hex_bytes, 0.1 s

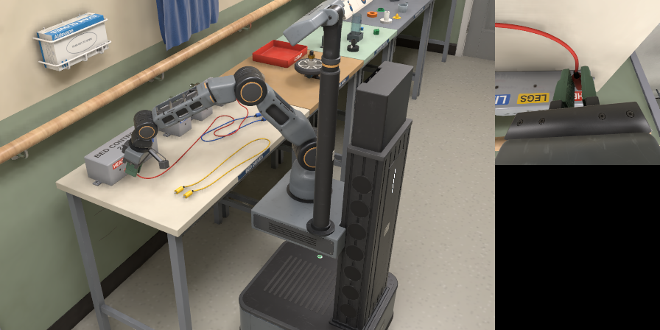R -397 985 1519, -35 93 11, -30 0 -96, 14. Base. Camera 1052, -1 54 84, 100 2 0

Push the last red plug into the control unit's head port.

7F17FC83B8478A88D2FFF800800800
